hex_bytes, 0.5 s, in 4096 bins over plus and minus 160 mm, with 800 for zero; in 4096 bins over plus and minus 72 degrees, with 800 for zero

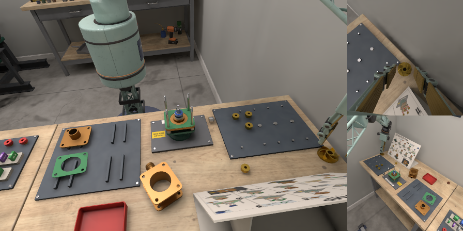R 461 500 345, 17 97 16, 69 0 -72, 61. Camera 563, -5 71 70, 100 7 0

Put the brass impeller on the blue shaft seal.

79C7FD990800800800A7C
